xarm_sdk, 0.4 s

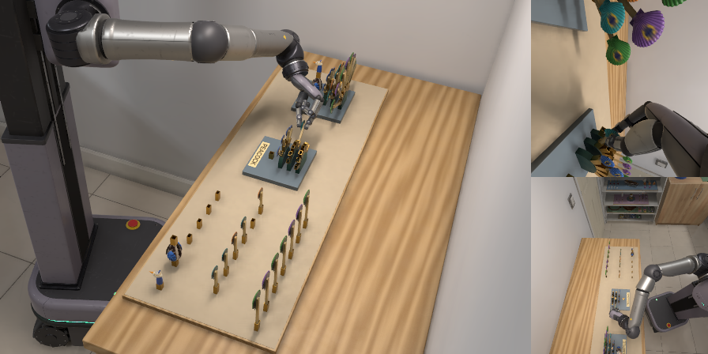R 580 -117 93, -23 -63 -74, 93 -37 3, 0, tips 13 31 105, 14 47 106, 6 38 53, -8 33 50. Base. Camera 447 -1345 1015, 3 74 -67, 100 1 6
arm.set_servo_cartesian([579.6, -117.1, 92.8, 177.9, 42.0, 66.6])
arm.set_gripper_position(0)
arm.move_thumb(12.6, 31.1, 105.1)
arm.move_index(13.7, 47.3, 106.4)
arm.move_middle(5.6, 38.0, 52.6)
arm.move_ring(-8.3, 33.4, 50.4)
base.move(0.0, 0.0, 0.0)

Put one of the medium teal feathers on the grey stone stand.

arm.set_servo_cartesian([578.7, -121.0, 89.7, 178.0, 42.1, 66.6])
arm.move_thumb(13.9, 43.4, 101.3)
arm.move_index(15.4, 35.4, 102.1)
arm.move_middle(5.6, 38.0, 52.5)
arm.move_ring(-8.3, 33.3, 50.5)
base.move(0.1, 0.1, 0.0)
